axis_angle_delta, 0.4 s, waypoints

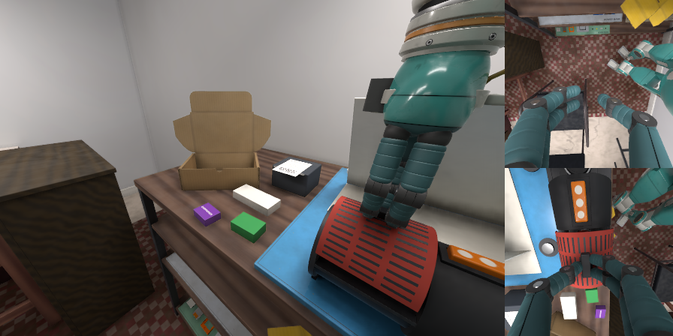R 337 -191 959, 1 3 -100, -64 77 2, 9, tips 0 -17 146, 12 8 146, -12 9 146. L 348 262 1054, -1 -2 -100, -82 -58 2, 25, tips 0 22 145, 12 -20 147, -12 -21 147. Base. Head -9 23. Camera 199 -15 1077, 91 -15 -39, -16 -99 0

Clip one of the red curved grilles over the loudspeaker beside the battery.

right position: 0.0 -0.2 -0.3; rotation: 0.15 0.38 0.91 0.5; gripper: 0.0; thumb: 0.0 1.6 -0.6; index: 0.0 -1.3 -0.5; middle: 0.0 -1.3 -0.6
left position: 0.0 0.0 -0.1; rotation: 0.05 1.00 0.02 0.1; gripper: 2.5; thumb: 0.0 0.0 0.0; index: 0.0 0.0 0.0; middle: 0.0 -0.1 0.0
base: 0.0 0.0 0.0
